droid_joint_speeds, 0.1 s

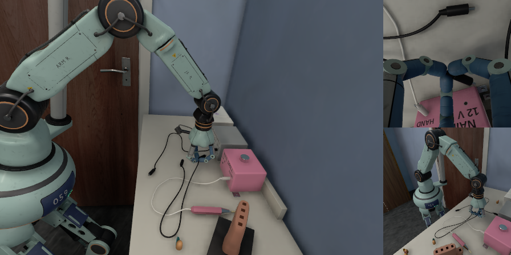R joints -26 32 96 -6 41 -27, 453 230 47, 2 2 -100, 55 83 2, 5, tips 0 -9 132, 10 4 132, -10 5 132. Torso joints 207. Base. Camera 499 -450 554, -11 87 -47, 97 19 12

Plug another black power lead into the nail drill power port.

[0.01, 0.06, -0.14, 0.03, 0.13, 0.64, 1.00, 0.000, 0.000, 0.000, 0.000, 0.000, 0.000, 0.000, 0.000, 0.000, 0.000, 0.000, 0.000, 0.00]
